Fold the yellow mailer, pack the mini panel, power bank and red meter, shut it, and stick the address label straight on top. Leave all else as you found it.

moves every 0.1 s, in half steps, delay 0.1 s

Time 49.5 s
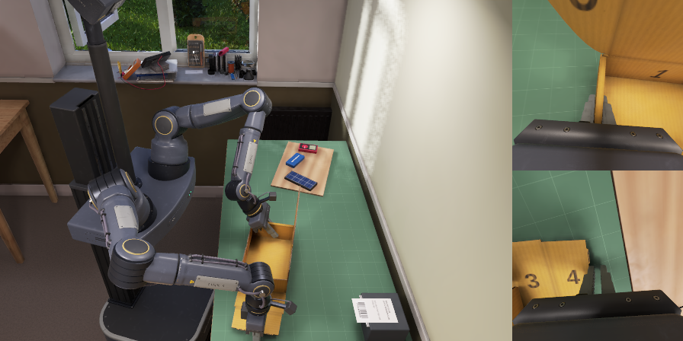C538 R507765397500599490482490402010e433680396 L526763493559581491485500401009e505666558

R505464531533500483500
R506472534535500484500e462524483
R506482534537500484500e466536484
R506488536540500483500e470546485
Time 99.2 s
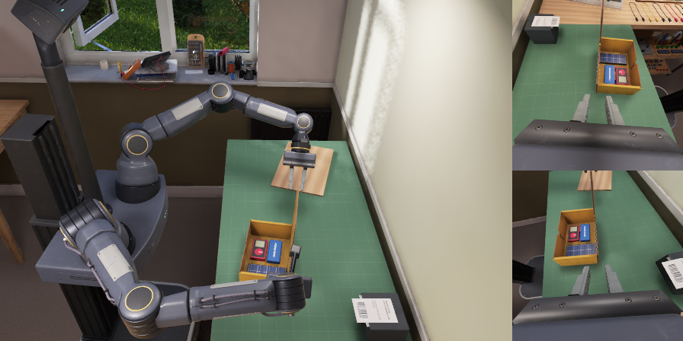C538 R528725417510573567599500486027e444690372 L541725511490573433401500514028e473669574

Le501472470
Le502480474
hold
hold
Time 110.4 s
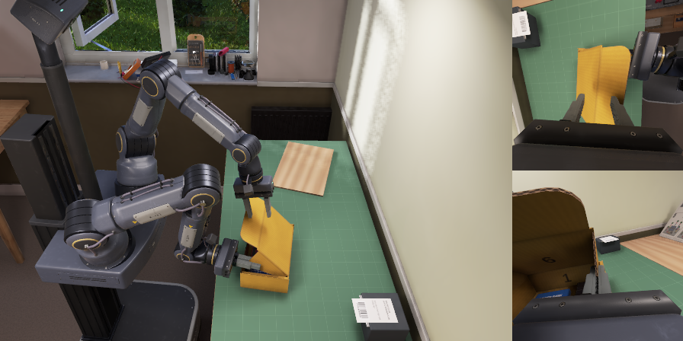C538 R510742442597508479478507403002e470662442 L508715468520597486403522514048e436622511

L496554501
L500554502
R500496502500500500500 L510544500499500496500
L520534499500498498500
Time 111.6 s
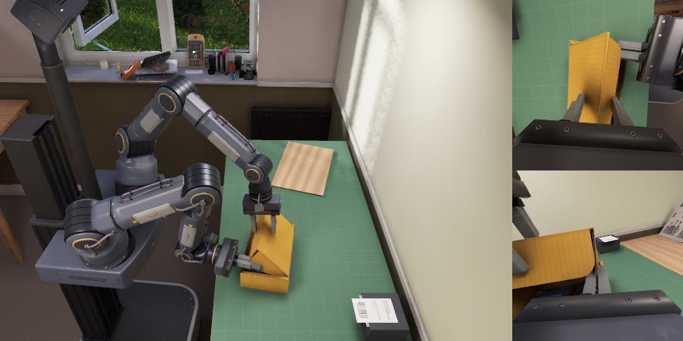C538 R510742442597510478478507403002e469661442 L513731467511599488402513514049e447631505

hold
R498498502
R496498501
R478498498501500506500
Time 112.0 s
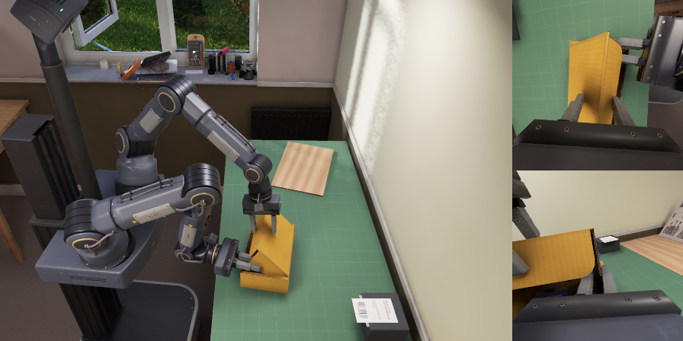C538 R510742443597509478478507403015e470661442 L513731467512598487402513514052e447631506

R458498497502500514500
R446494497501498520500
R444492494498494522500
R454490470496490522500
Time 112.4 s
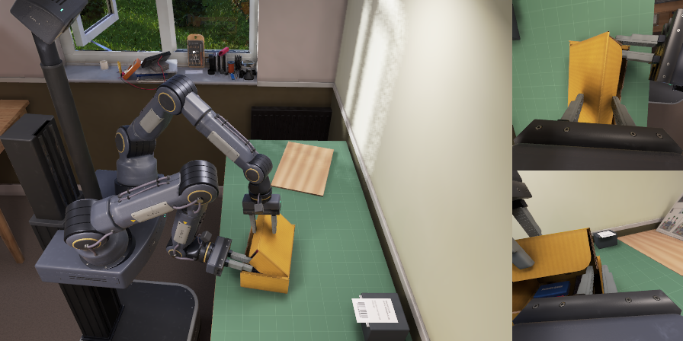C538 R503741442596518479478505403015e468657440 L513731467512598487402513514052e447631506

R466488439496486524500 L500504502
R478484419498488522500 L496516501500500490500
R483482412499492518500 L489532502498502477500
R488486439498494512500 L485538504494502466500
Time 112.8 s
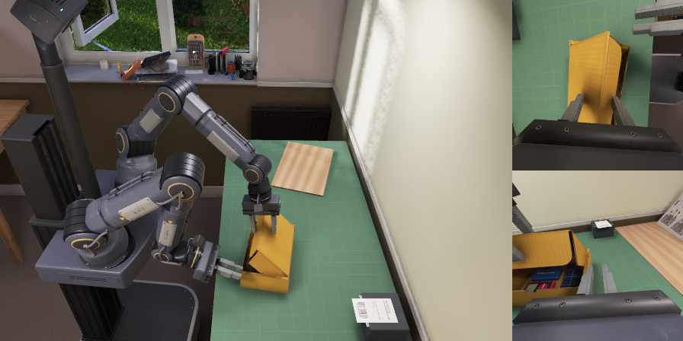C538 R495739433594532486485500401015e459644429 L513731467512598487402514514052e447631505

R496494479 L483540505492500462497
L485540504494500462508
L487536504496500465500
L491522505496500477500
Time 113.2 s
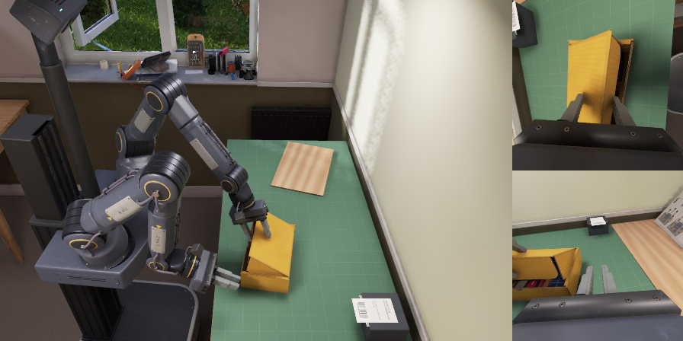C538 R494737423591539489489499401015e453638422 L510739468536592483409539513053e440629501

hold
L497500504500500500500
R498498502
hold
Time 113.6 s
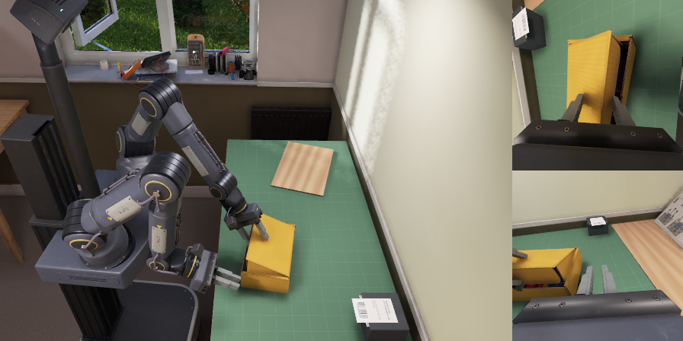C538 R494737423592539489488499401015e453638422 L509743468548586481415551513052e437630497

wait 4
R499498504
hold
R497498504
hold
hold
R539496497517512505500 L483504503504500515510
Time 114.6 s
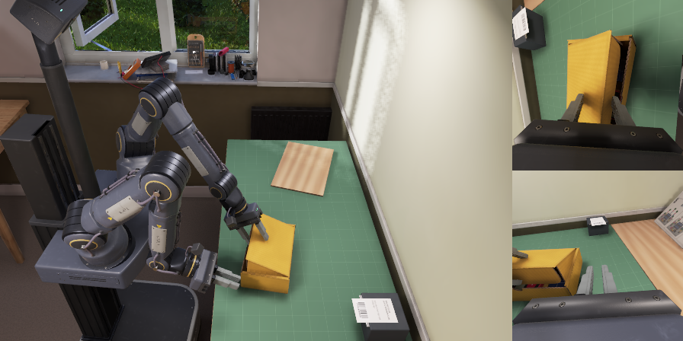C538 R494737423592539489488499401015e453638422 L509743468548586481415551513052e437630497

R581494492537524508500 L471510505505500529503
R599492493545526508500 L473514505507502544500e541508532
R597494492547524508539 L483518503507502552500e558526526
R597492492550524507500 L492518501509500554500e568540518
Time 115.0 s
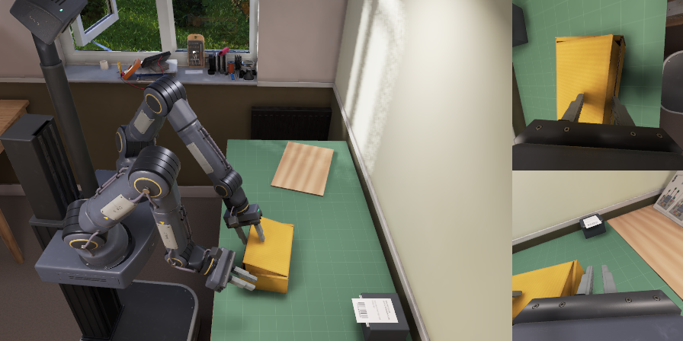C538 R508737421588545486475519405015e448633420 L505745469531594484407534514051e442630501

R595492490550522505500 L496516499508500550500e568548508
R593494490552518503500 L498512500506500546500
R593494492554514503500 L498510500506500538500
R593494492559510502500 L498506500502500521500
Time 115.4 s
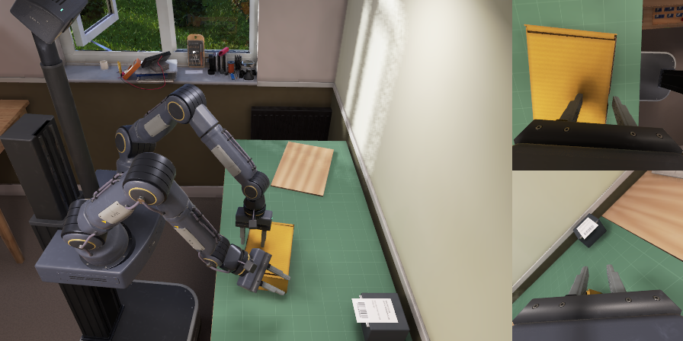C538 R530736419584554491459551425040e447634413 L504748469494599490401496515055e455639504

R595494492563510501500
R591496491562506503500
R595494490566504503500
R592498484566502503500
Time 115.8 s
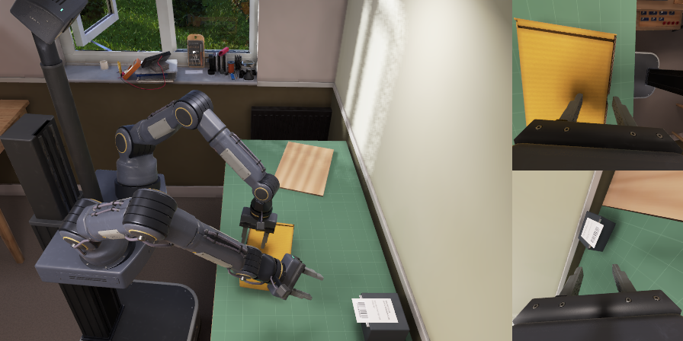C538 R551735418583556510453578458054e449647396 L504748469485599491402487515055e458642504

R590506473566500503500
R565524454546500502500
R538540444524500500500
R516530464
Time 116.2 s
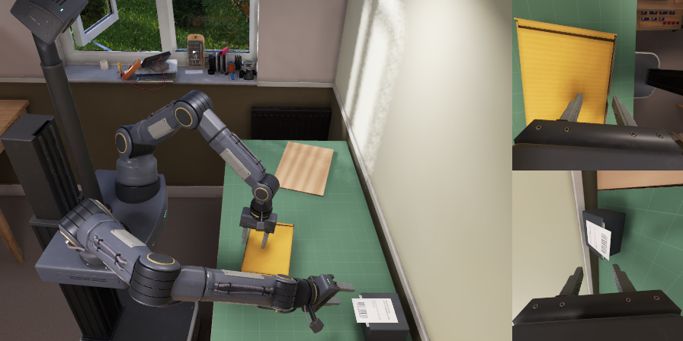C538 R570737411581549532449586496054e451677380 L504748469485599491402487515055e458642504

R504512490502500498500
hold
hold
R519510509 L501482504
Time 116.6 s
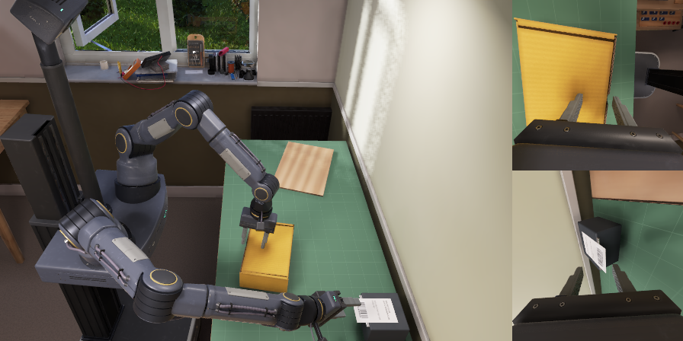C538 R572741406581547535450586500054e451686378 L504748469485599491402487515055e458642504

R538522517 L506460513
R539524521 L524448539
R530516515 L532450560
R515506509 L523470545
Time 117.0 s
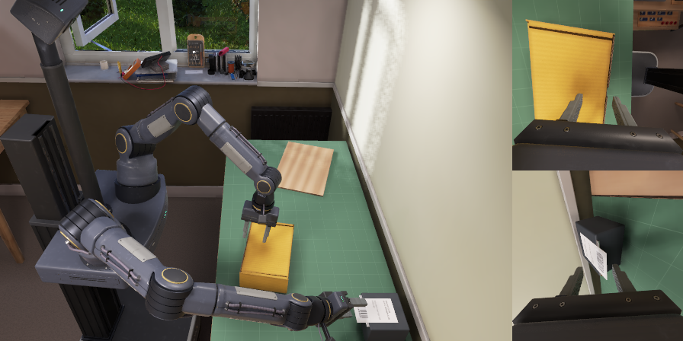C538 R577744408581547535450586500054e457691384 L505743471485598491402486515055e457639508

hold
L498498500
R498498502500502500460
R497498504500502500460
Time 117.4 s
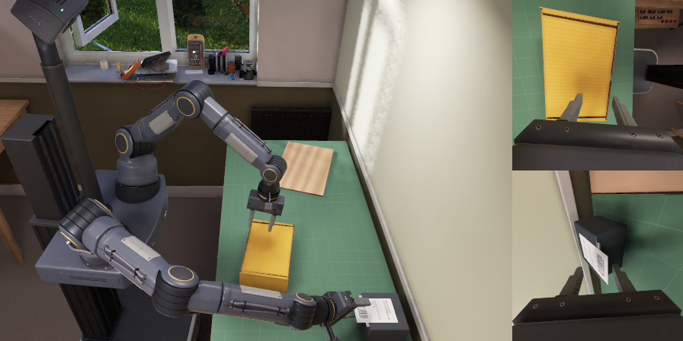C538 R581746410581547535450586500054e458693386 L510738478485598491402486515055e458638511

R497496504500500500460
hold
R498498502500500500460
hold
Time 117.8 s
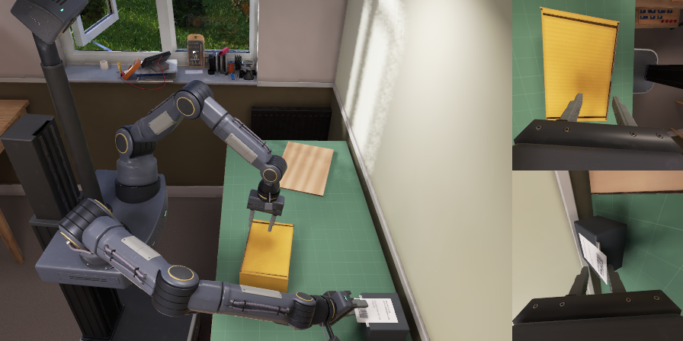C538 R581746410581547534450586500026e459692386 L510738478485598491402486515055e458638511

hold
hold
hold
hold
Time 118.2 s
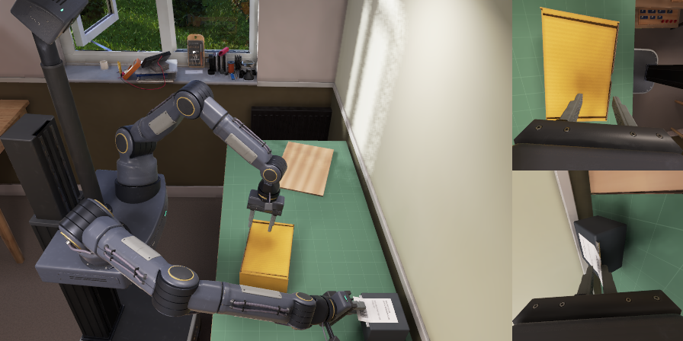C538 R581746410581547534449586500014e459692386 L510738478485598491402486515055e458638511

hold
hold
hold
hold
hold
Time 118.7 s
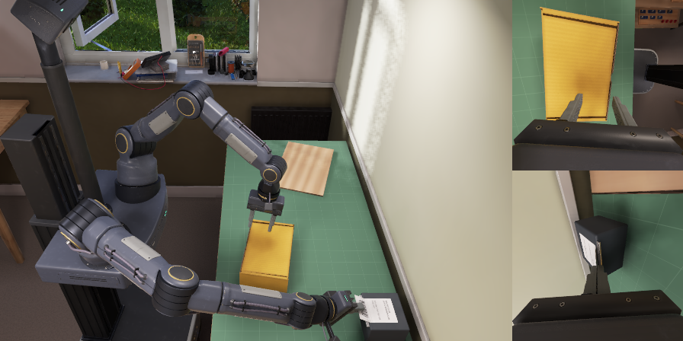C538 R581746410581547534450587500000e459692386 L510738478485598491402486515055e458638511

hold
L499498504
hold
hold
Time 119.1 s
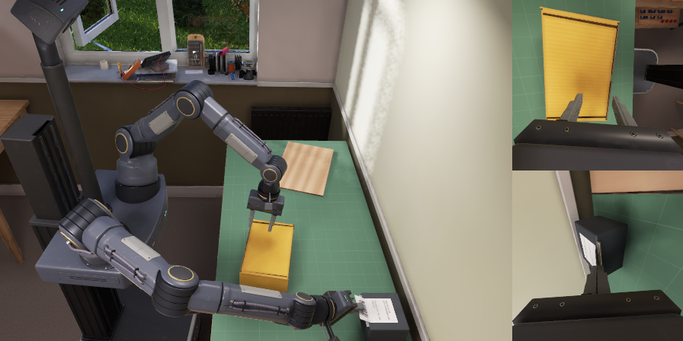C538 R581746410581547534450587500000e459693386 L510738478485598491402486515055e458638511

hold
R494486501 L518498523489500492460
R490468498500500500500 L537496545479500482460
R482430497 L545494557475500479460
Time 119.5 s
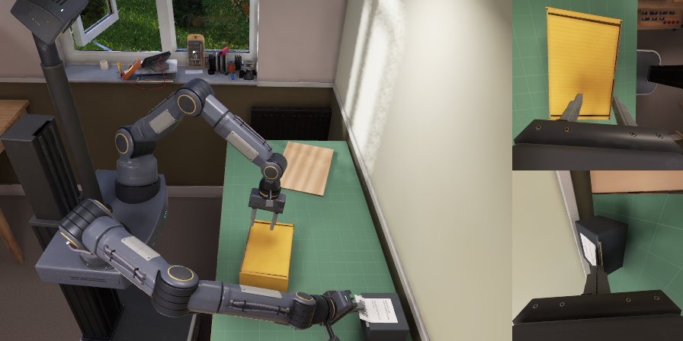C538 R581745410581547534450586500000e458692386 L511738479487598488402489516055e458637513

R472406499500502500500 L543492554475500479500
R448416509500504500500 L544494552475500479463e508496568
R423440523500504500500 L540494550475500479500
R405468534500504500500 L525496531484500487500
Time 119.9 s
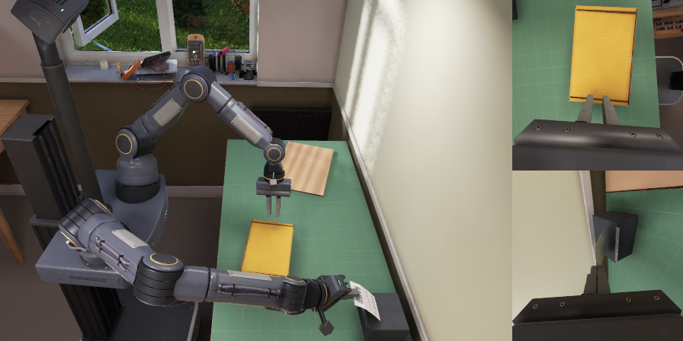C538 R572728410582547532450587501000e452676382 L523737492504595468402510516015e460634529

R397488541500504500500 L508496512
R395498543500504500500
R399498541500504500500
R397498545500504500500
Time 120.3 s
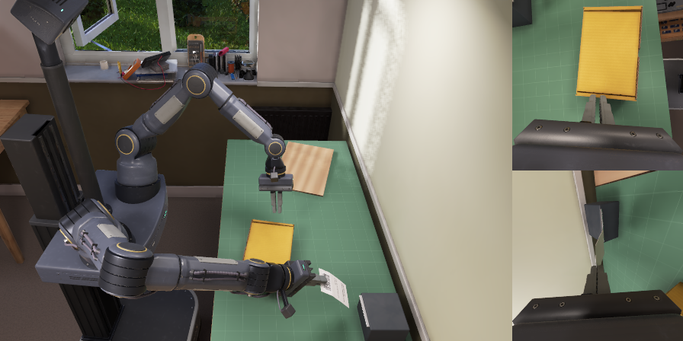C538 R550725418583547529450587503000e439660376 L525736495507593464402514515007e460634535

R397498545
R395500545500502500500
R397500543500504500500
R399500545500504500500
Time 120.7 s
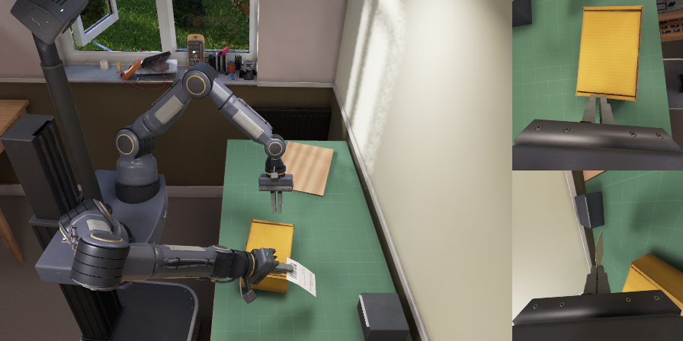C538 R530725426584547527450587504000e429652374 L525736495507593464402514515007e461634535

R402498552500504500500
R425500570
R452504589500504502500
R484508603500504502500
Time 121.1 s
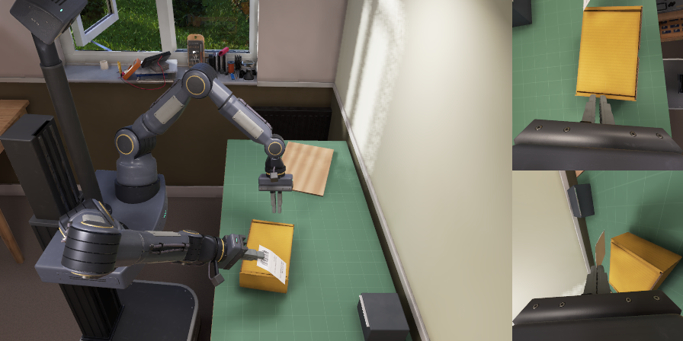C538 R511725437585547525451587506000e425646377 L525736495507593464402514515007e461634535

R510510607500504500500
R522510609500504500500
R521508601
R509504563500502500500
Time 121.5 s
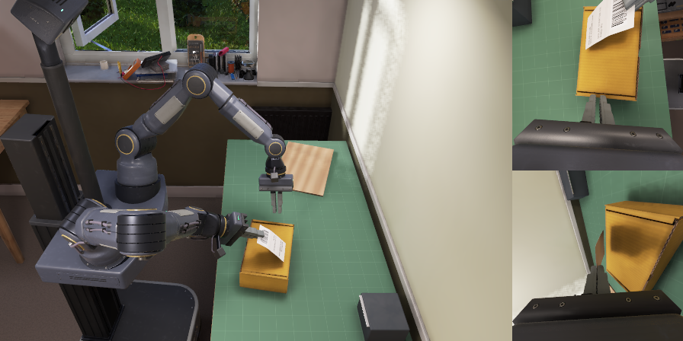C538 R512728463585547522450586507000e445649390 L525736495507593464402514515007e461634535

hold
R498498500
hold
hold
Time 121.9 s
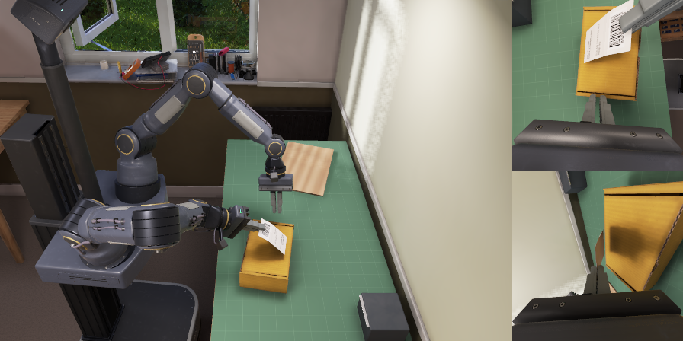C538 R512728468586547521450586508000e451651397 L525736495507593464402514515007e460634535

hold
R500498500
hold
hold
hold
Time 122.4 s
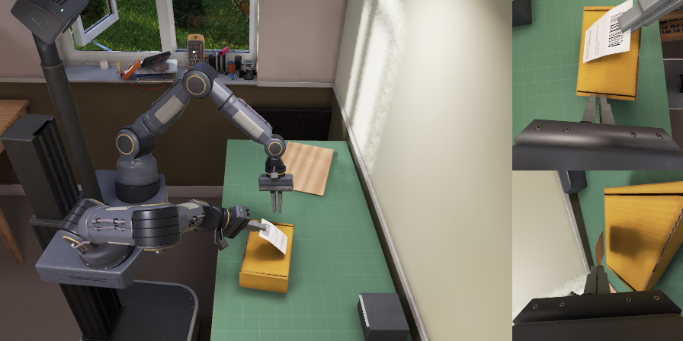C538 R513728468586547521450586508000e451651397 L525736495507593464402514515007e461634535

R494518501498502500500
R489536502 L499500494
R485542504500502500500 L503504458
R484538501 L505508422
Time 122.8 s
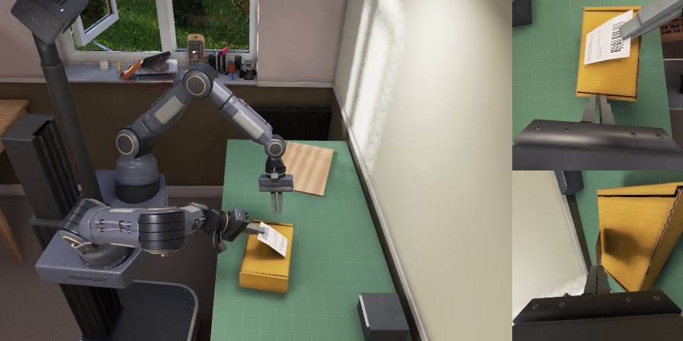C538 R512732468586547520451587508000e454654397 L525736495507593464402514515007e461635535

R484536501 L504512419500502500500
R484536501 L503512438
R485536504 L503510450
R489530504 L501512447
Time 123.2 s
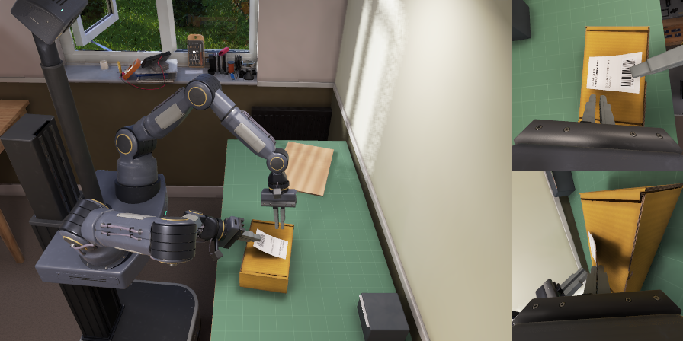C538 R508742468586547519451587508000e459662398 L527739478507593464402513516007e463639526

R494518501 L497526437
L494538428e510534443
L496538453e509532457
R498498502500500500510 L497532483e511524484
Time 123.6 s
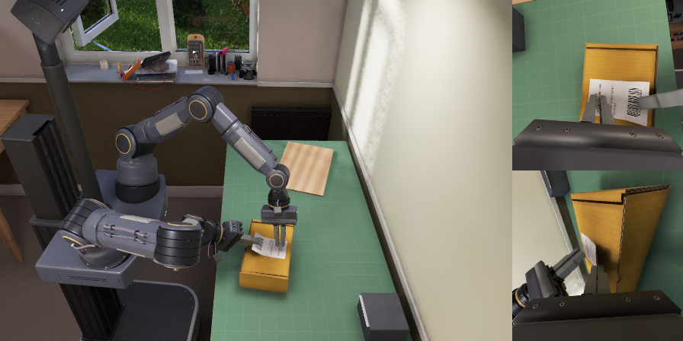C538 R508745468586547519451587508000e461667398 L526746464507593464402513516007e465644516

R497498504500500500509 L498518500
hold
L498510502
R496498501
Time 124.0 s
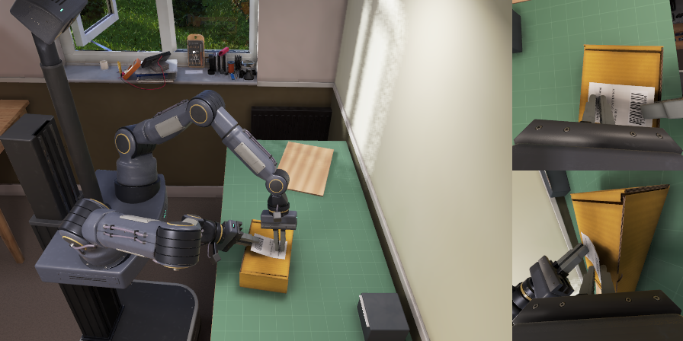C538 R507745469586547519451587508009e461667398 L526748463507593463402514516007e466647514

R473492505
R448482505 L498508502
R435468489 L496500501
R437460467500500500540 L487490504
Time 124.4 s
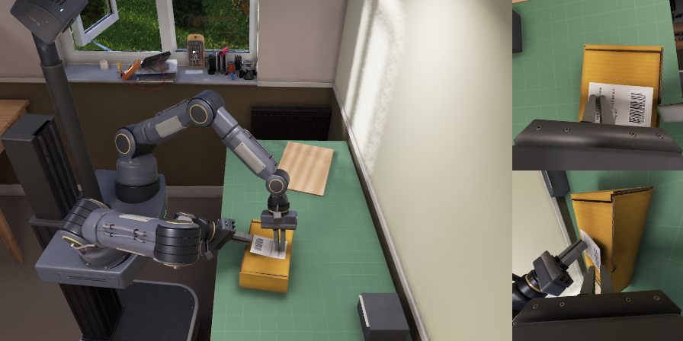C538 R500743469586547520450586508008e461666399 L526748463507593464402514516007e466647514

R449466455500500500540 L462488508
R467474454498500500540 L441492510
R477480455498500500540e451472457 L454508508
R480480450500500500540e439470453 L479520506
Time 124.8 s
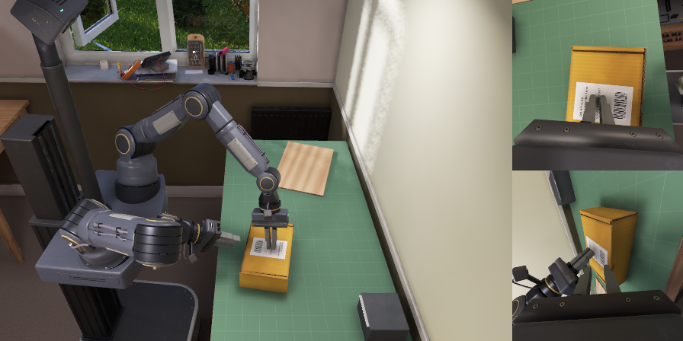C538 R491737461586548519450586508022e452657392 L520747464507593464402514516007e463642516

R484480430500500500540e412456446 L493518503
R484480418500500500529e391446449
R488488443e424464471 L493500503
R495494481 L487490504
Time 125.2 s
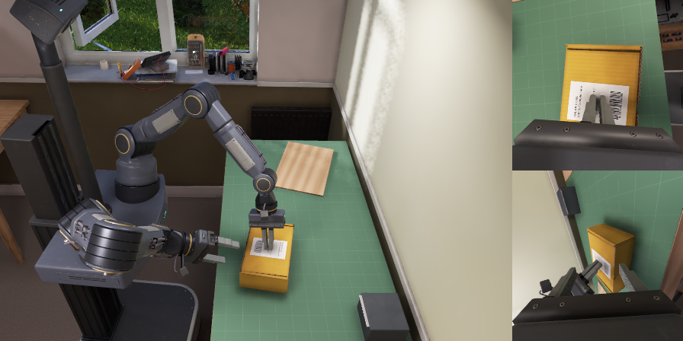C538 R488732446586548519450586508079e434648381 L517748464508593463402514516006e463641516

L464488508
L443492512
L454508508
L477520504
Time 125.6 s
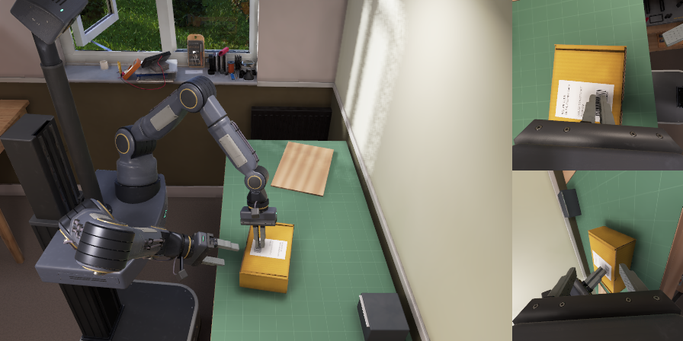C538 R487732443586548520450586508080e430646380 L509747466507593464402514516007e460637518

L495518503
L497512504
hold
hold
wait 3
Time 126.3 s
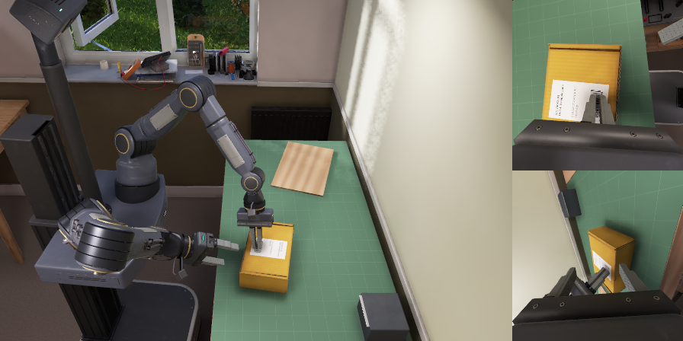C538 R487732443586548519450586508080e431647379 L508748466507593463402514516007e460637518

hold
L498470512
L498432524502500500540
L499422553500500498540e459452538
R495498503 L498444583500500498540
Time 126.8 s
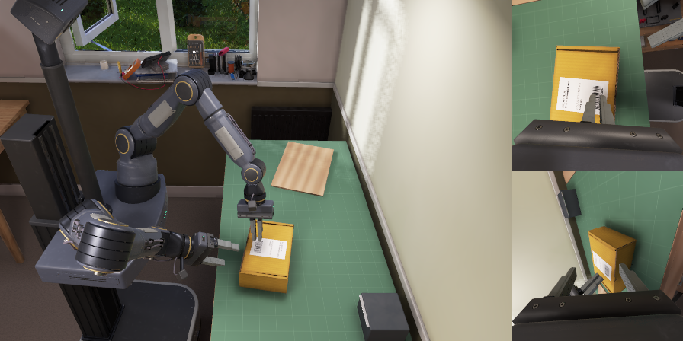C538 R487732443586548520450586508080e431646380 L508740469507593464402514516007e456633521

L499458599500500500540
L499466599500500502540
L499466599500500500540
L498468593500500500540
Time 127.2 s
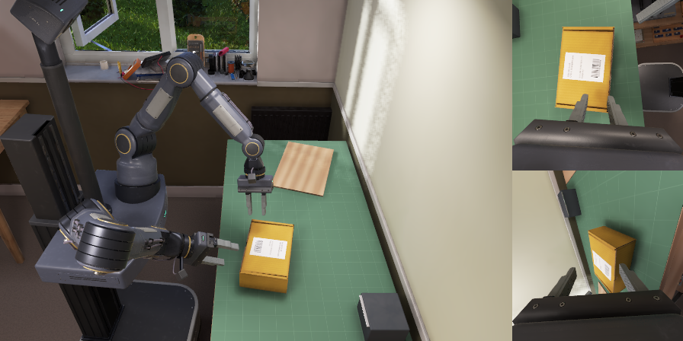C538 R487732444586548519450586508080e431647380 L508731490507593464402514516042e450625534

L498480557500500500530
L501492520
hold
L498500500
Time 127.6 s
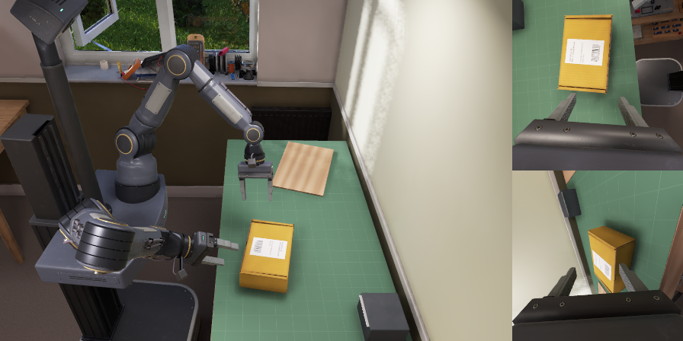C538 R487732444586548519450586508080e431647380 L508727500508593464402514516079e446623543

hold
hold
hold
hold
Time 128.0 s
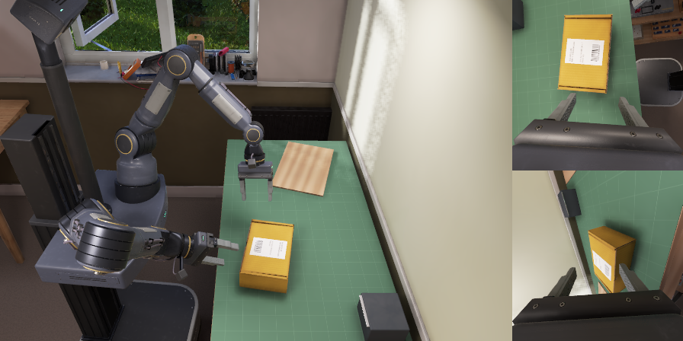C538 R487732444586548519450586508080e431647380 L508727500508593464402514516079e446623543

hold
hold
hold
hold
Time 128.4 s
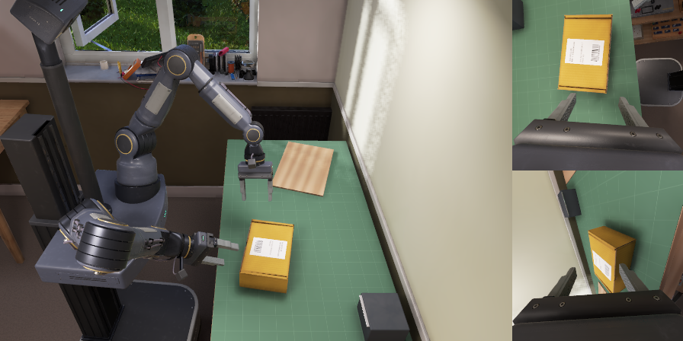C538 R487732444586548519450586508080e431647380 L508727500508593464402514516079e446623543

done
